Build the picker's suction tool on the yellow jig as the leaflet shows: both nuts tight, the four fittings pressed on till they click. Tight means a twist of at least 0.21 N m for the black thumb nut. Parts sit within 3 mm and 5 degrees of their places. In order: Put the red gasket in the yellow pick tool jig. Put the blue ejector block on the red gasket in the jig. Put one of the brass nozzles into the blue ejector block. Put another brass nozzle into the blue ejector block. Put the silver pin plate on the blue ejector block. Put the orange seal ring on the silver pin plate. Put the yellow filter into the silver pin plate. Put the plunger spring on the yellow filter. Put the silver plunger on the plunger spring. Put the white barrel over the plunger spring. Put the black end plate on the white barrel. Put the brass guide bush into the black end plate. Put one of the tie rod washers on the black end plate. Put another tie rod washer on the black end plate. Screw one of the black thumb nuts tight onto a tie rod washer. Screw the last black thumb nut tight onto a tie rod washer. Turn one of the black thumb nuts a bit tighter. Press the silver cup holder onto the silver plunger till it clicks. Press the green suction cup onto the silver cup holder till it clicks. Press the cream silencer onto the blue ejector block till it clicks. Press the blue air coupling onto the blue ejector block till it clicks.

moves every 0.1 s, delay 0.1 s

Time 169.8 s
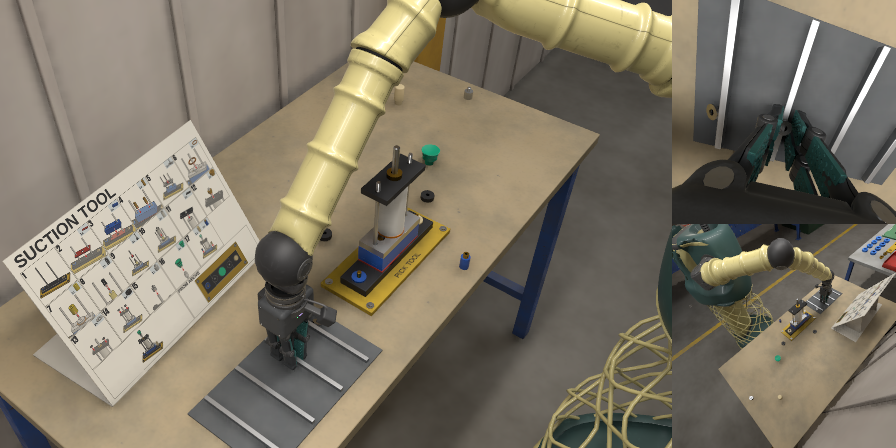C544 R479757440500600500439500421014e539620509

R512465515500501500500
R520462524500503500500
R524460529500504499500e523463533
R526461530500503499500
R526461531500503499500
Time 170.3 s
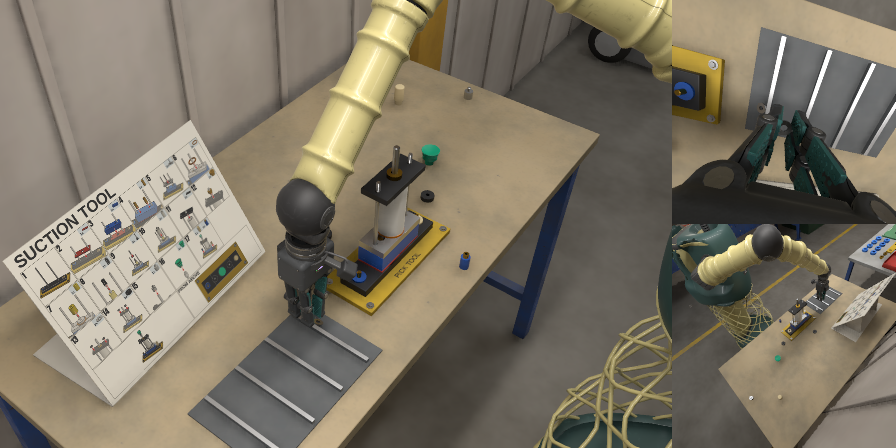C544 R489736452499600500435499424014e550601523

R526461530500503499500
R526461530500503499500
R526462530501503498500e532473533
R526462530501503498500e533476534
R525462531500503499500
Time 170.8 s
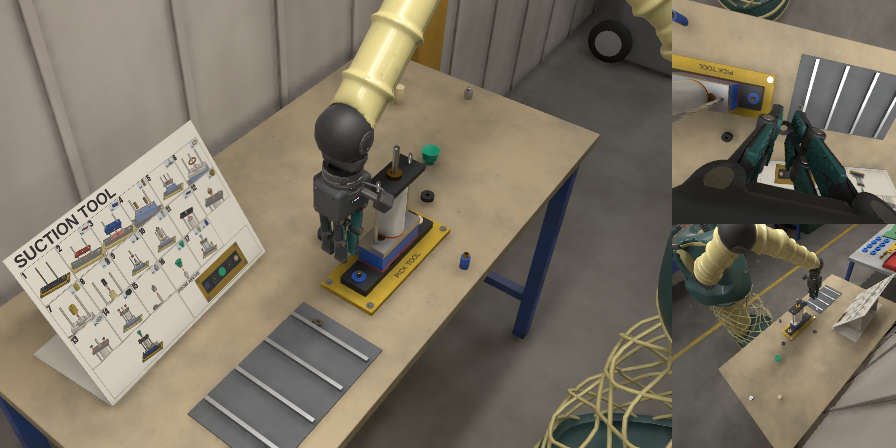C544 R503715469499600500431499427014e567584540

R526461531500504499500
R527462530500504499500
R526471530501503499500
R524481529501503499500
R516497519e518499518
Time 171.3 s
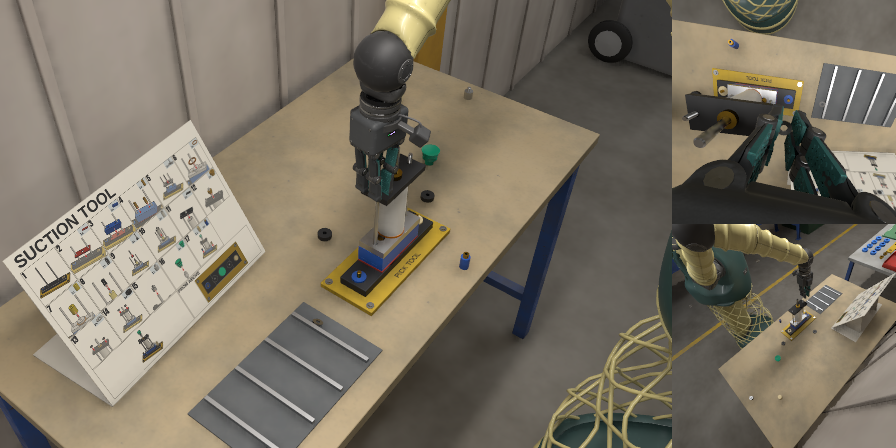C544 R517698485499600499427499432014e588574556

R507509509
R501510503
hold
hold
hold
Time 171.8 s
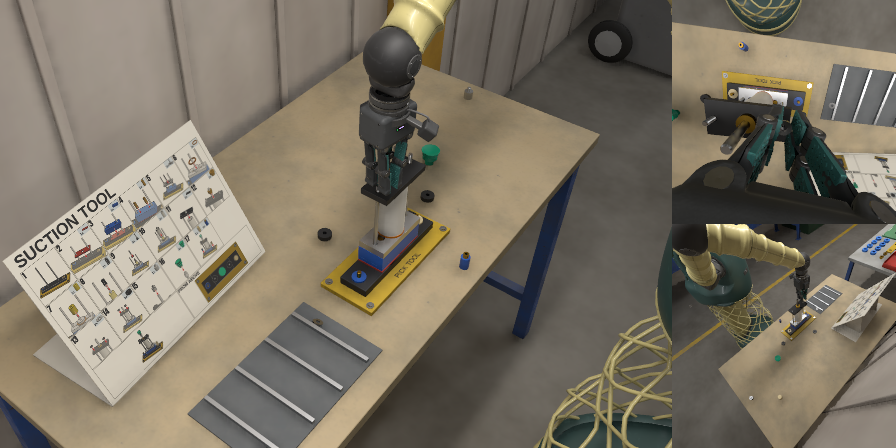C544 R519701488500600500427500432014e589575558

hold
hold
hold
hold
R498501502
R495502504
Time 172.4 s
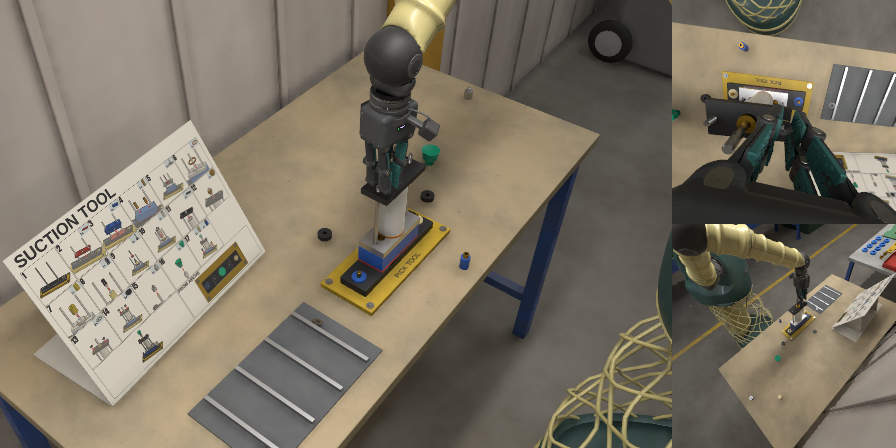C544 R519701488500600500427500432014e589575559

R495503505
R497502504
hold
R500500500
hold
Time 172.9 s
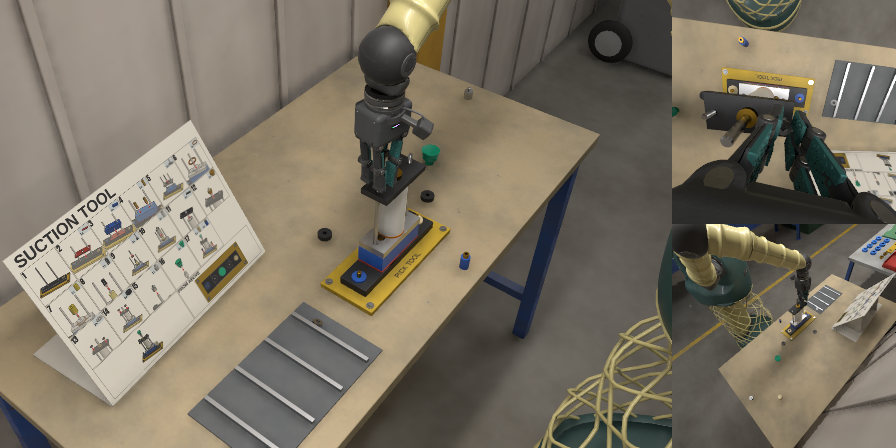C544 R517702490500600500427500432014e588576559

hold
R500501499
R500503499
R500505500
R500506500
R500506500
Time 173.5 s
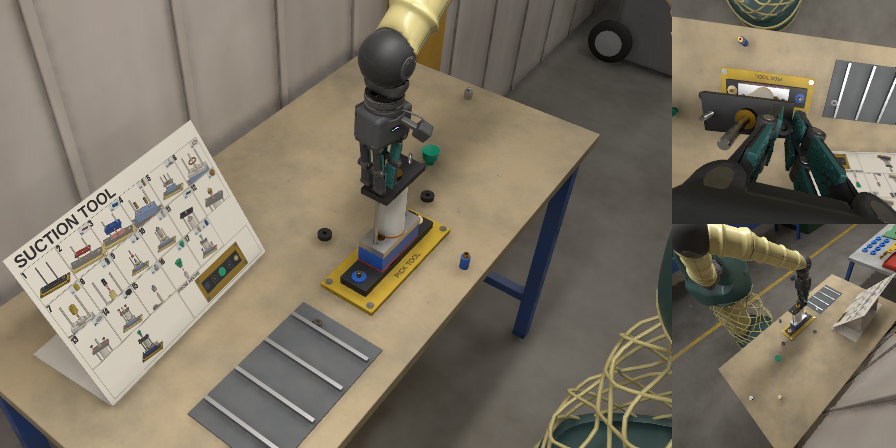C544 R517704490500600500427500432014e587577559

R500505499
R500505499
R500505500
R500504500
hold
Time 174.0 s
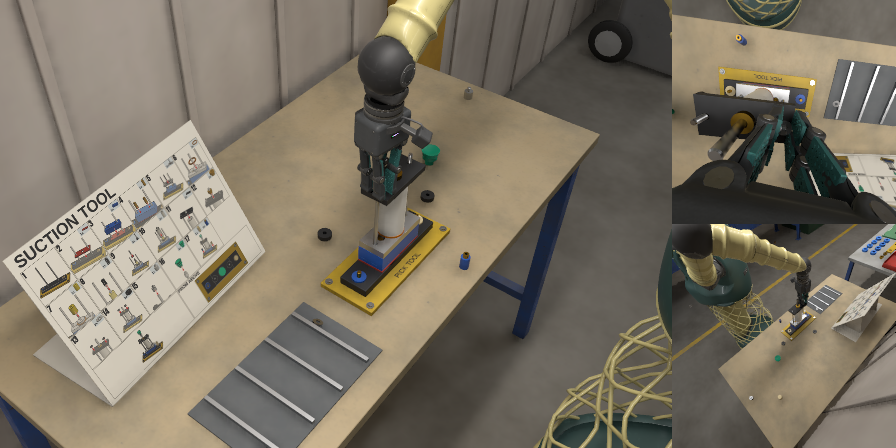C544 R517707490500600500427500432014e586578558

hold
R500500499500500500514
R500500499500500500512
hold
hold
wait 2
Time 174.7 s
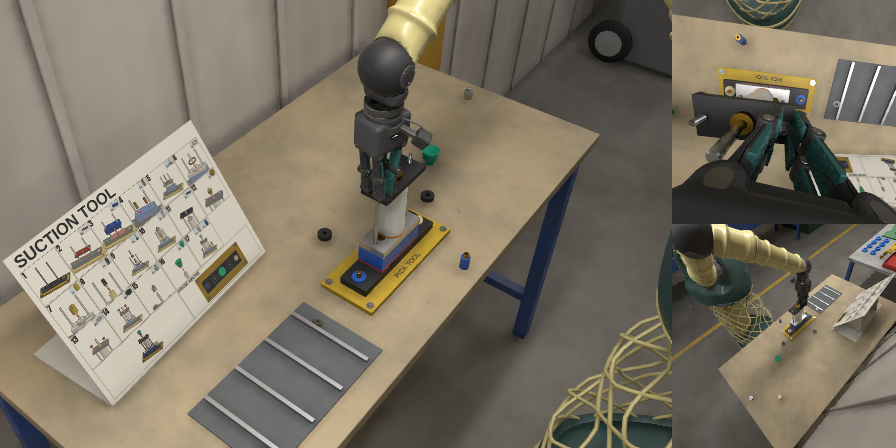C544 R517707490500600500427500432021e586578558

hold
hold
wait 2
R500489500
R500476500
R501461499e518489508
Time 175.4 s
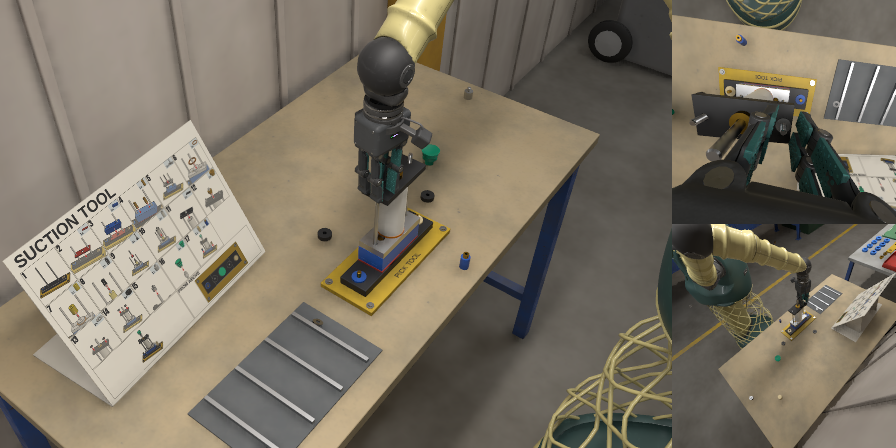C544 R517704490500600500426500432027e588576559

R501452499
R500451499
R500457499500500499505
R499467499
R499479500
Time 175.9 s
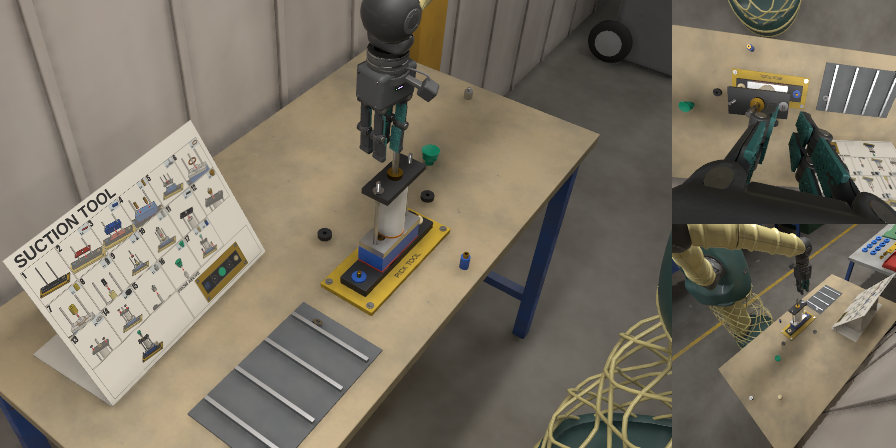C544 R517680489500600500427500432032e599569561

R500491500500500500497
hold
hold
hold
hold
hold
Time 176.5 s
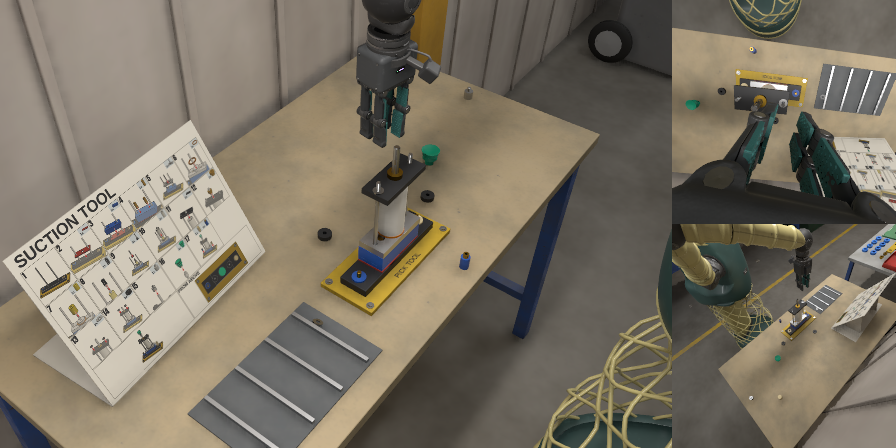C544 R517676490500600500427500432029e600569562

B504500496
B516500486
B529499476
B535499470
R498502502 B530499476
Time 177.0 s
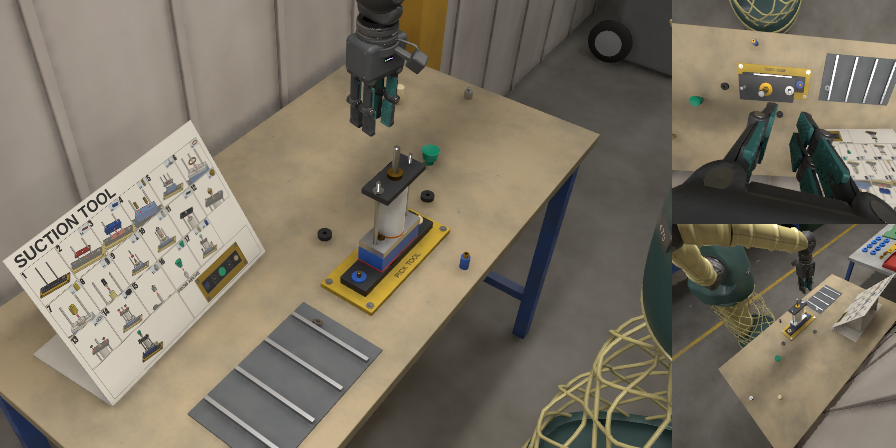C544 R510677501500600500422500437029e597569567

B517500487
R503496497
R503497496
hold
hold
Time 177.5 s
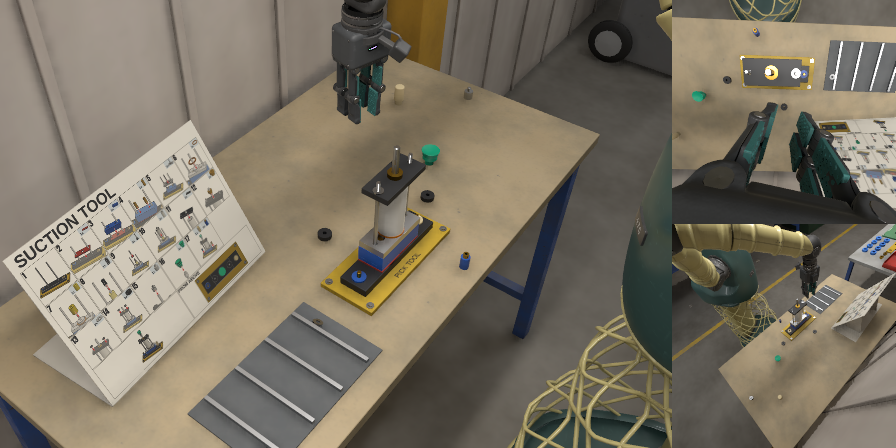C544 R507676505500600500421500439029e596569569

hold
hold
hold
hold
hold
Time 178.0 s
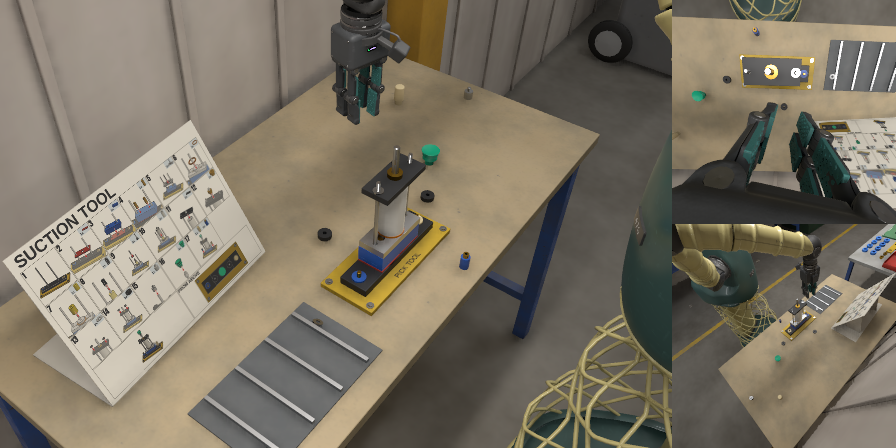C544 R507676505500600500421500439029e596569569

R498507494500493500500
R496515486500484500500
R494524479500476500500
R492530476500471500500
R492532474500469500500
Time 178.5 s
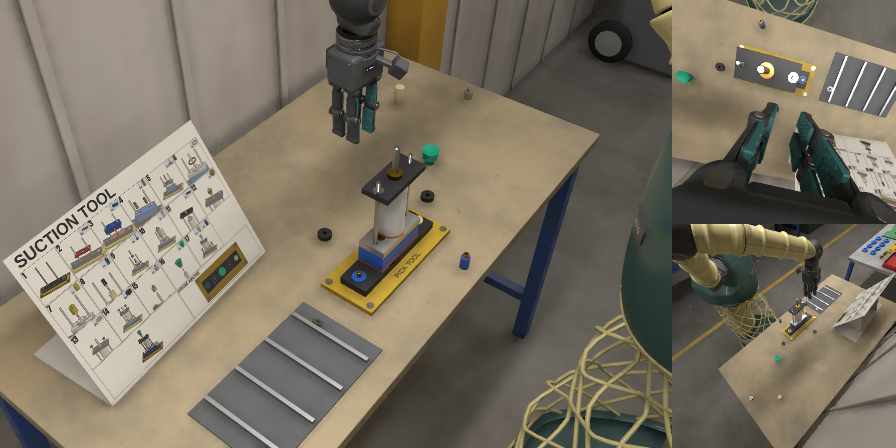C544 R505686497500600500446500416029e586574568

R492531474499468500500
R492531474499468500500e468526496
R492532474499468501500e469526494
R492533474500468501500e469525491
R492532474500468500500
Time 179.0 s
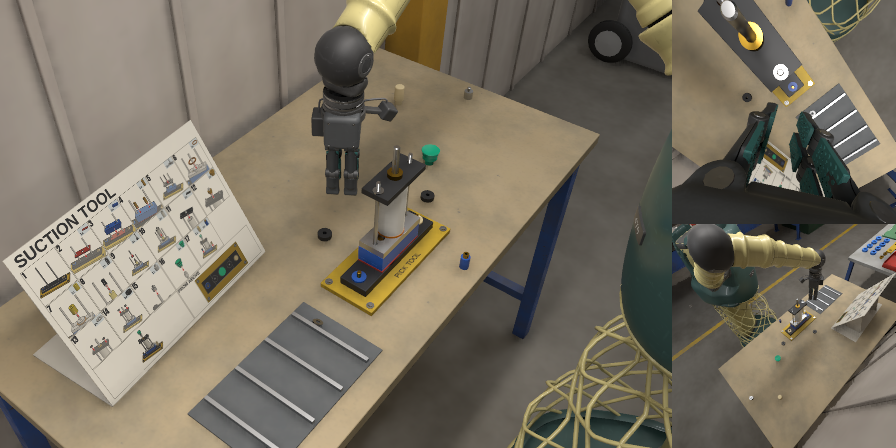C544 R500704483501600500504500400029e568587563

R492533473499468500500
R492537474499469501500
R493542474500468501500
R492546475500469500500e469535485
R493553477499472500500e469540484
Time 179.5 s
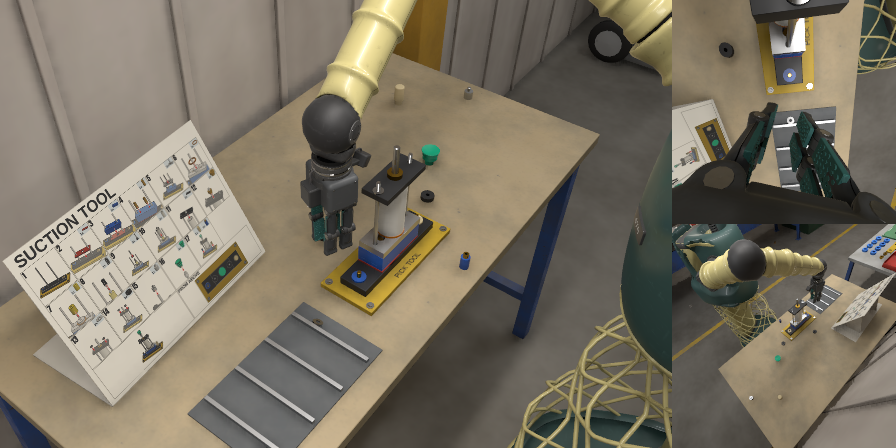C544 R496725468501600500560499420029e551604554

R494557481499477501500e472538483
R496553487500484501500e477533485
R498544493500491501500e483527488
R499531497499496501500e490519493
R501520500e495511497
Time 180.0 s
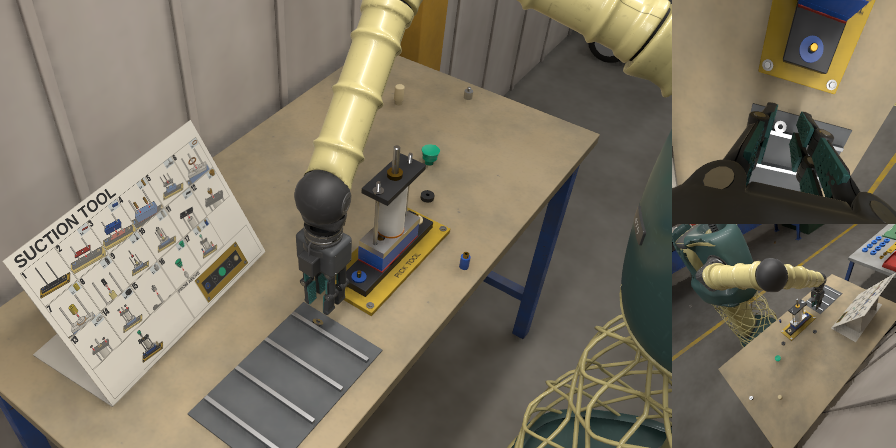C544 R494751462501600500579499439029e539620547

R500508501e498505499
R500502500
hold
hold
hold
R500499500
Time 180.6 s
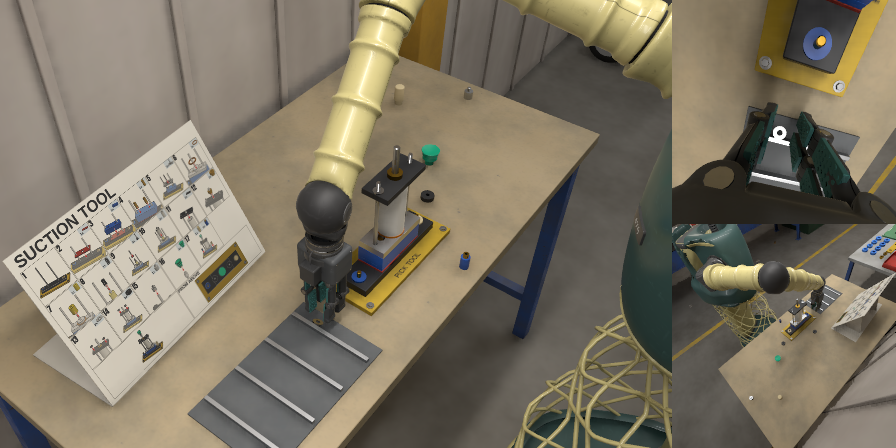C544 R494753462501600499579499439029e539622547

hold
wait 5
R500504500
R500509499501500500500
R500511499
R500510499
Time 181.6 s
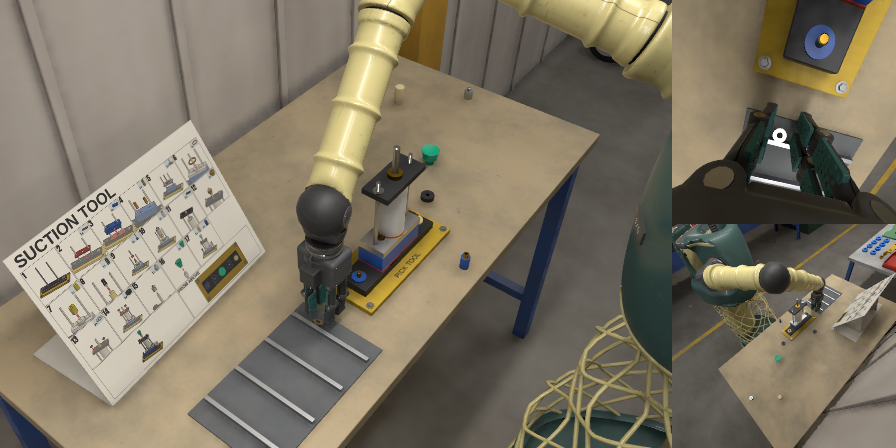C544 R494756462501600500579499439029e538623545

R500508500
R500507500
R500504500
hold
hold
R501501500500500500487
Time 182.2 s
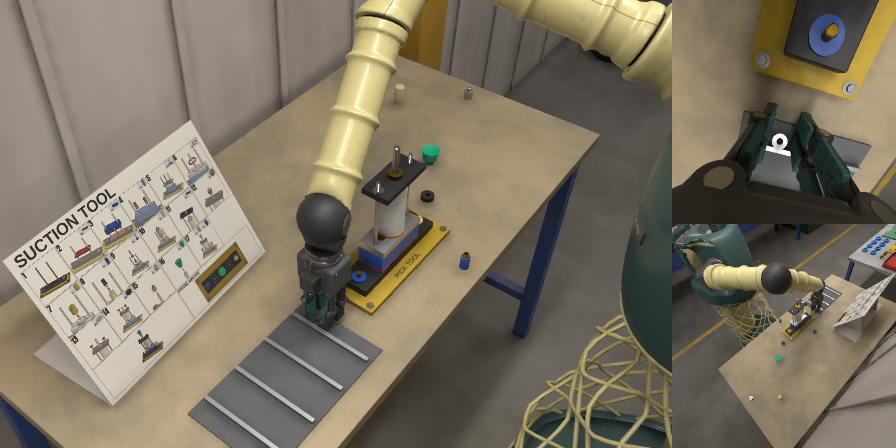C544 R494759462500600500579500439029e537624544

hold
hold
hold
hold
R500501500500500500495
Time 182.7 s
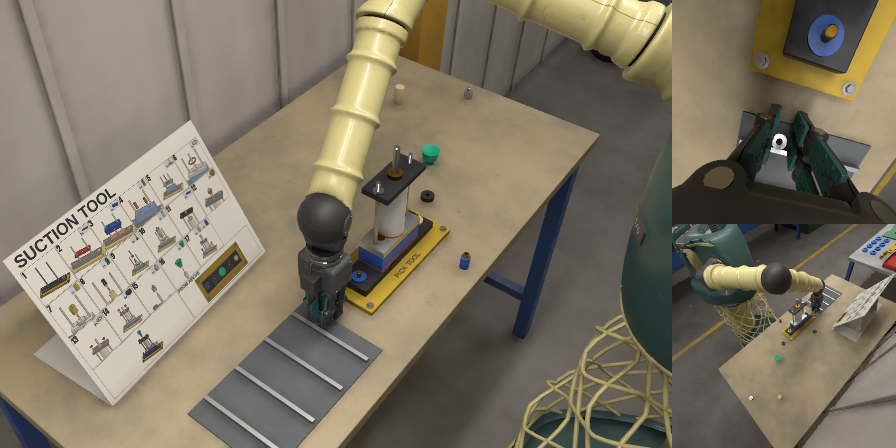C544 R494759462500600500579500439019e537624545

hold
hold
R500501500500500499490
hold
hold
hold
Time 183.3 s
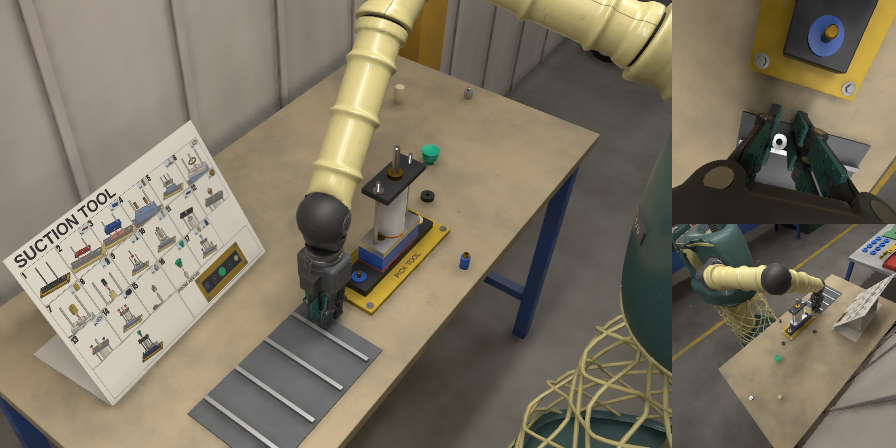C544 R494759462501600499579499439019e537625545

R500489500e503495503
R500475500e507487506
R500460499e511478508
R500450499e514473509
R500446500e516471509
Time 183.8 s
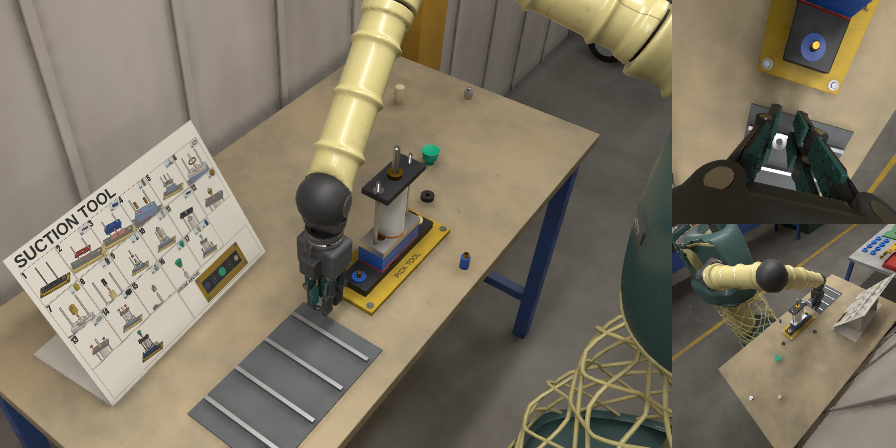C544 R494743462500600499579499439019e542616548

R501446499e517473510
R500446500e518472509
R501446500500501499500e518473508
R505447504501504498500e519474508
R509449509502508498500e521473509
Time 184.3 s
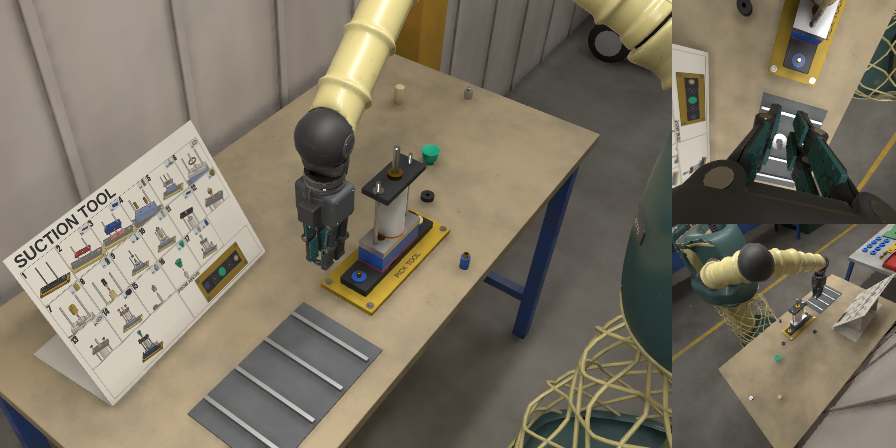C544 R495714463501600500578499437019e552601553

R515455516504512496500e523473509
R520462520505515495500e523475509
R521470522505517494500
R521477523504518494500
R522483523504518494500
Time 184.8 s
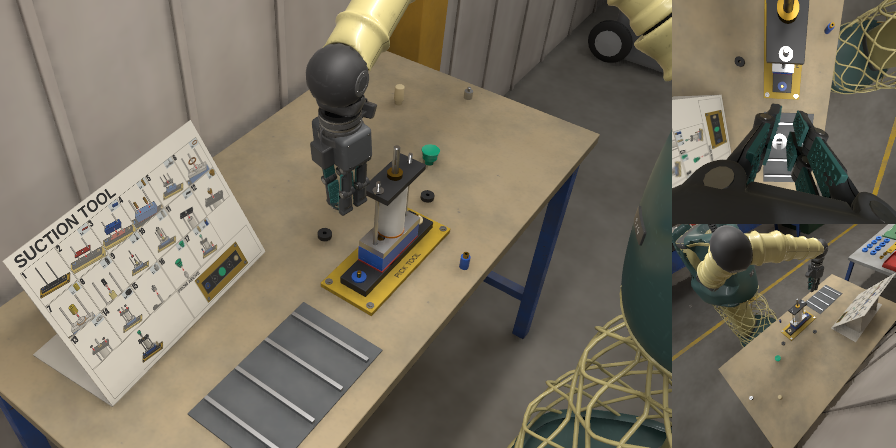C544 R505694474510599505557499418019e564588559

R522486523504518493500
R522489523504518493500
R522490523503517493500
R522491523502517493500
R522491523502518493500e519498518
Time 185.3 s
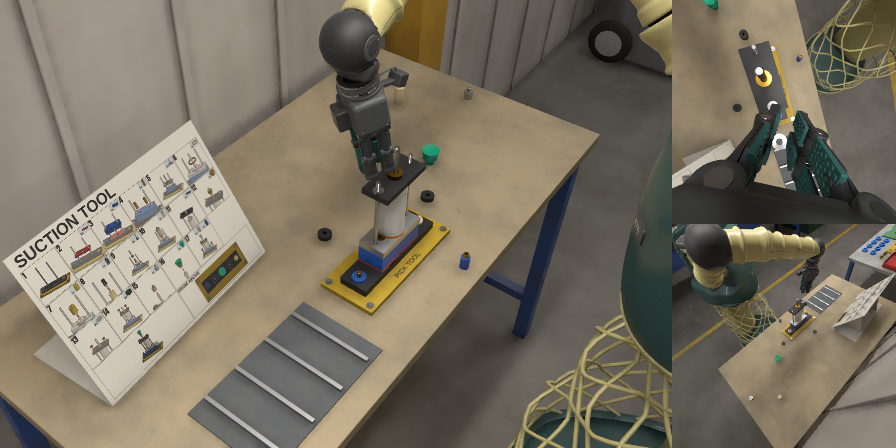C544 R517688486523597505528499404019e575583566

R522492523502518493500
R522493523502518492500
R522495522501518492500
R522498522500518493500
R521504523500517493500
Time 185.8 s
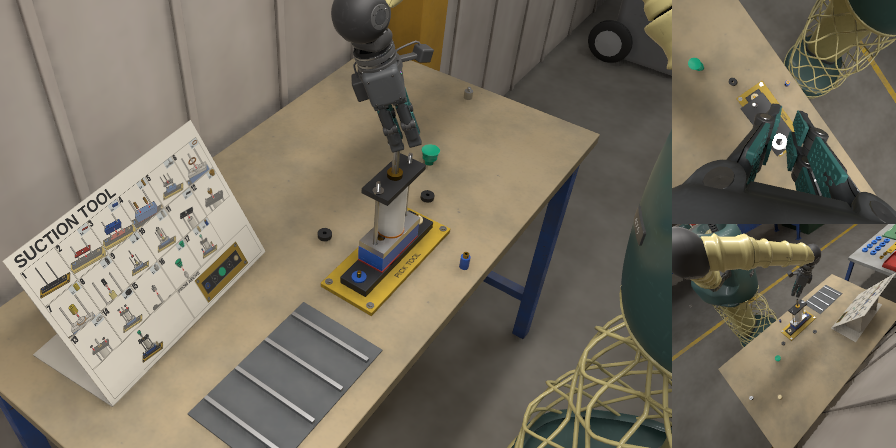C544 R529685499536593497494499400019e587583577

R520510522500516493500
R518522519499515494500
R515530515499512495500
R509527509500507497500
R503519502
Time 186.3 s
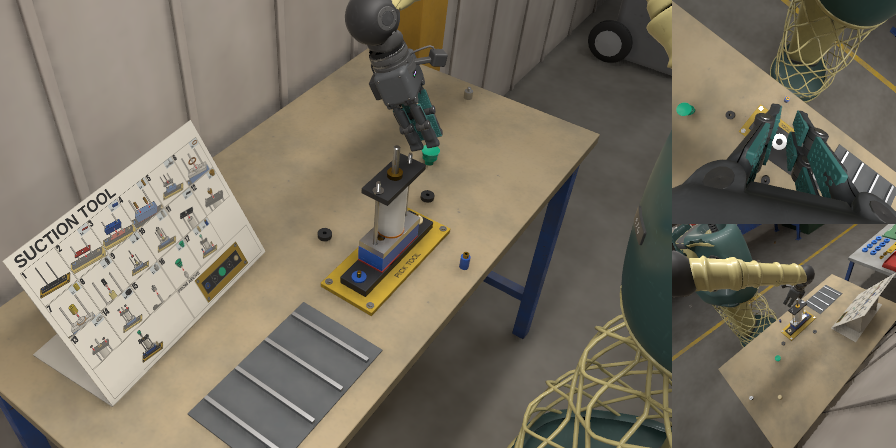C544 R537696508543589486471499404019e593589586

R500509499
R500502499500500500500
R500500500
hold
hold
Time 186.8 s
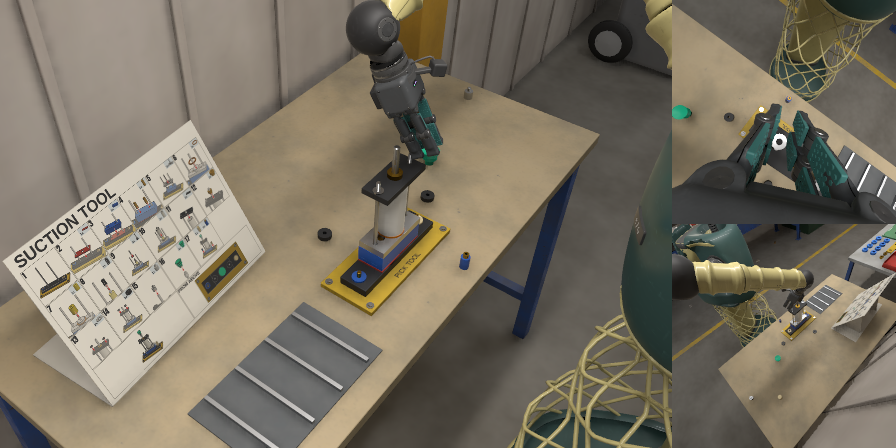C544 R538699508543589486470499405019e592590587

hold
R500499499
R500499499
hold
R500500499
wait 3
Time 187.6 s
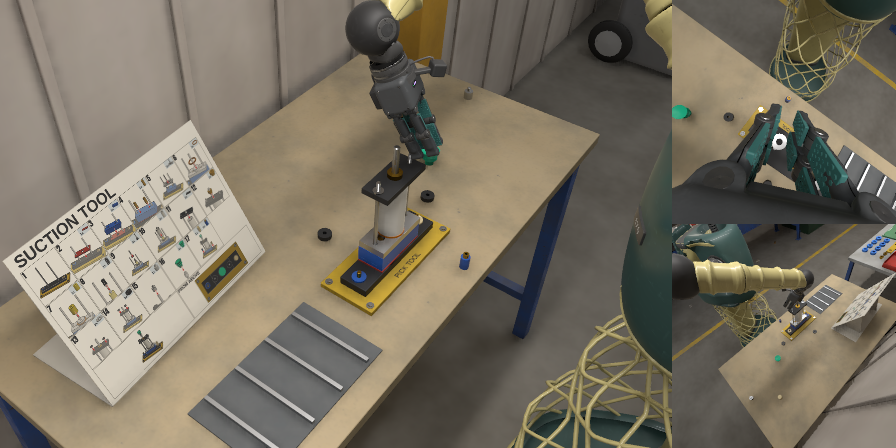C544 R537699508543589486470500405019e591590586

hold
hold
hold
hold
R500500500
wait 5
R499500500
R497501501
R496502502
R496502502
R496502501
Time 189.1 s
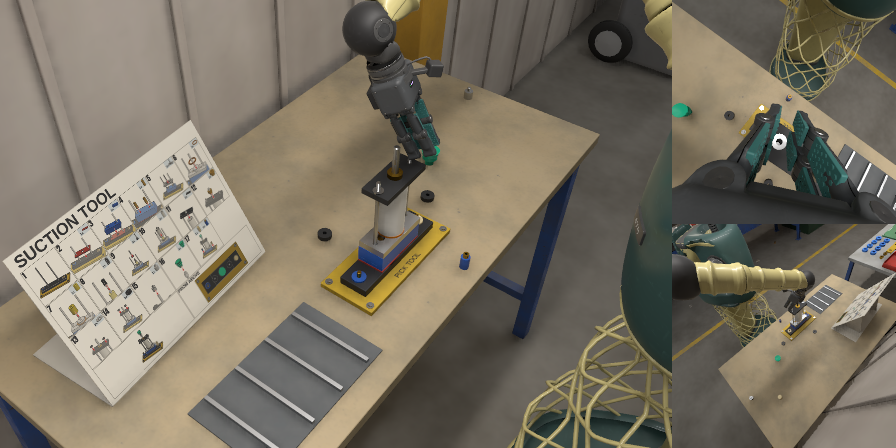C544 R536699509543589486470500405019e591590586

R497503501
R499505500
R500505500
R500505500
R500505499
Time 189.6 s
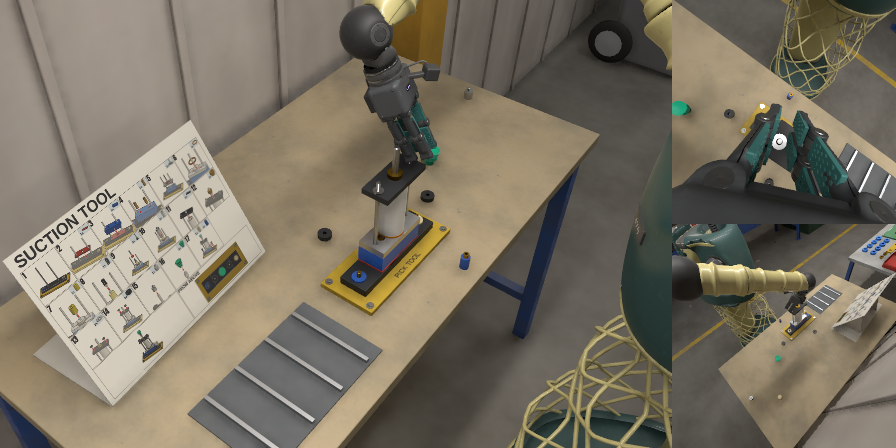C544 R535702509543589486470499405019e589591586

R500506499e498505502
R500505500
R500504500
hold
hold
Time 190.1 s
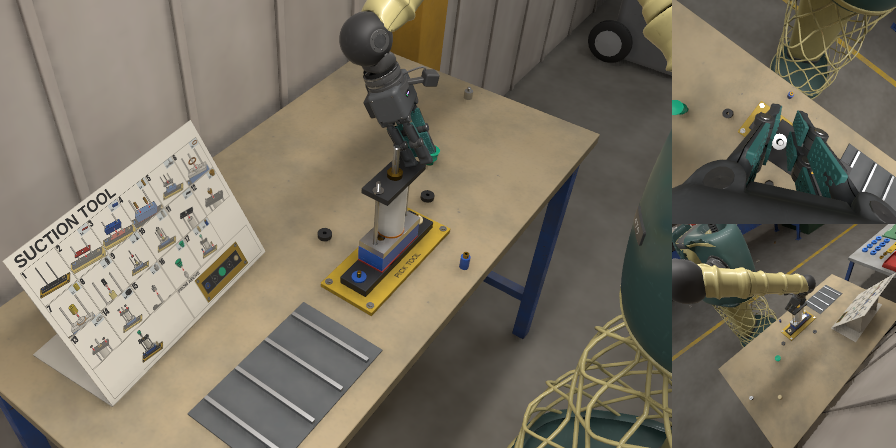C544 R535704509543589486470500405019e588593587

hold
R500499500500500500514
R500499500500500500507
hold
R500500499
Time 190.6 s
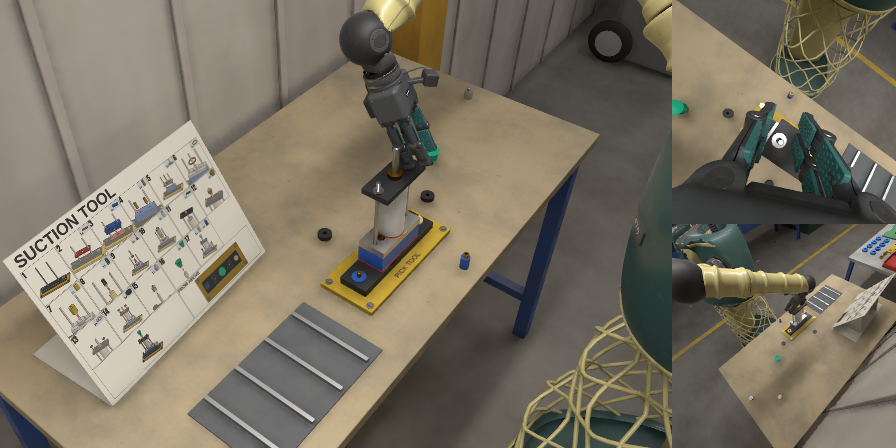C544 R535704509543589486470499405026e588593587

hold
hold
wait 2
R500488500
R501477502501501501500
R506475513502502505500
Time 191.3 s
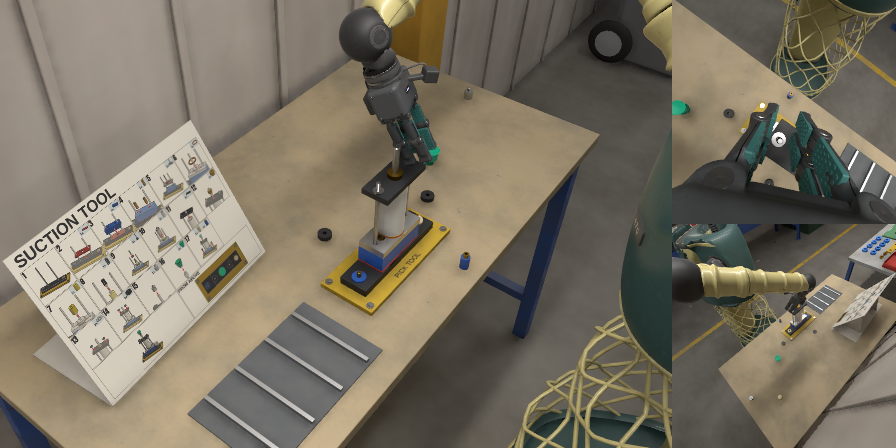C544 R535699509542590486470500405026e591591587

R511482525503504510518
R515498536505505513500
R517514541506506515500e550507528
R516526540506506515500e547514528
R515532538507506514500e540517524
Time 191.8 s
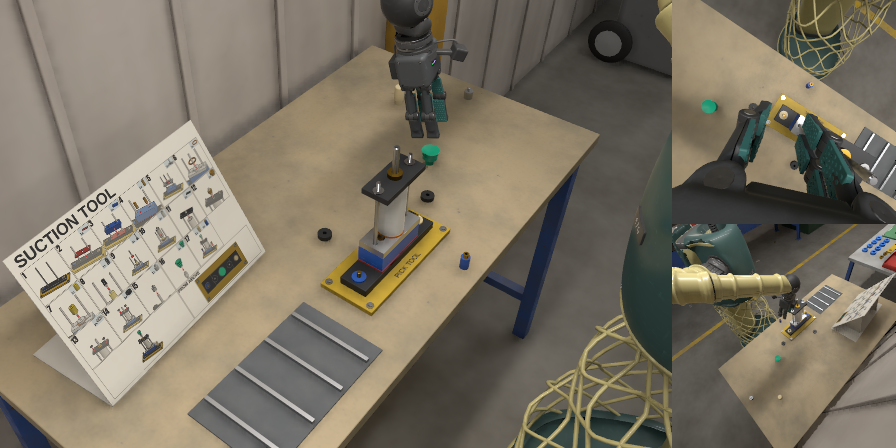C544 R542701528518598491461499408044e617592600

R514537534507505512500
R511541529506504510500
R509547522505503508500e506517511
R506550514504502505500e491518507
R503552507502501503500e479517503
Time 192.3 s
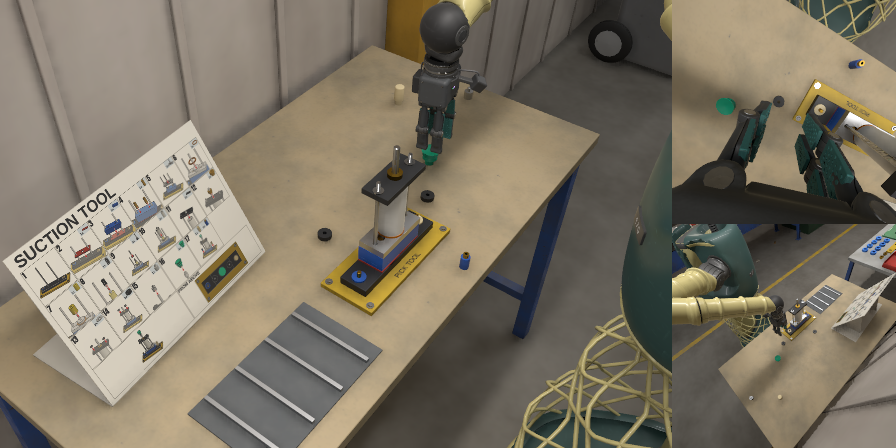C544 R548724542501600499454500411044e625602608

R501553502e471517500
R501550500e468517498
R501545500e470518497
R500533500e478514498
R500521500e487510499
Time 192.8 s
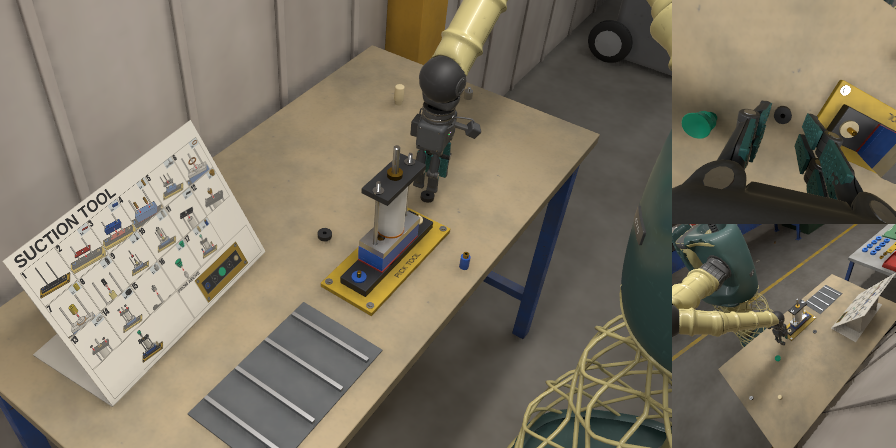C544 R548749543500600499454500411044e610611608

R500509499e494506500
R501503499
hold
hold
hold
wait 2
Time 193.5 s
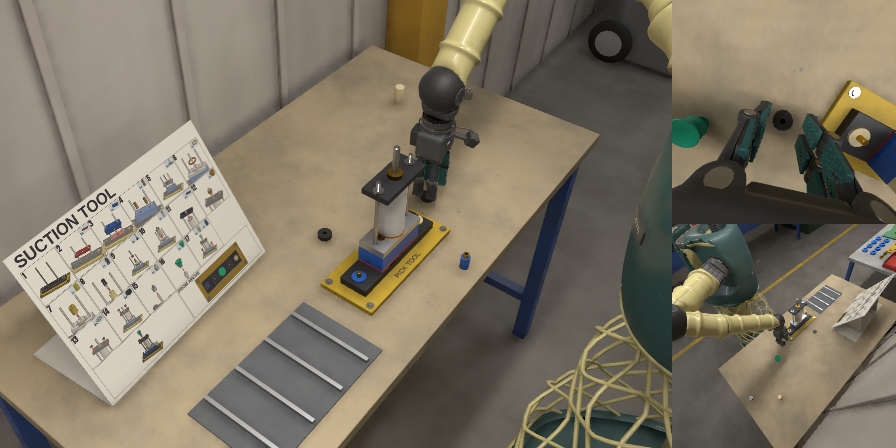C544 R548752543500600499454499411044e608612608

R499508500
R499516501
R500517501
R500513500
R500507499e495506500
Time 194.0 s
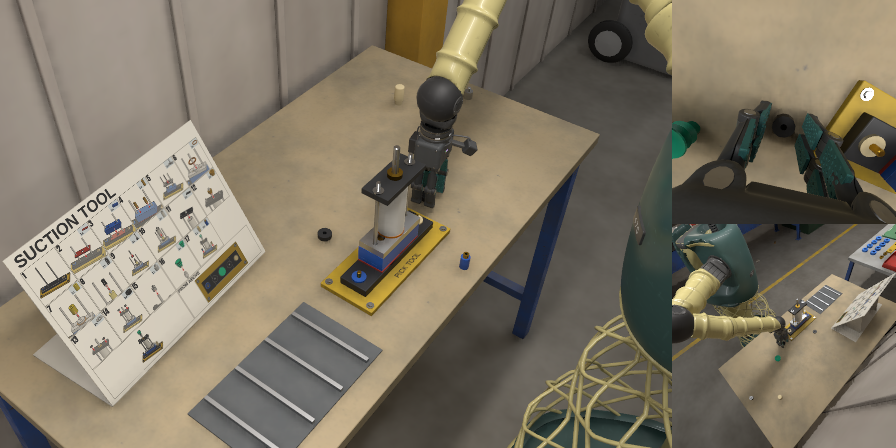C544 R548759543500600499454500411044e604615607

R500502499e500504501
Re501501501
hold
R500499500500500500460
R500500500501500500460
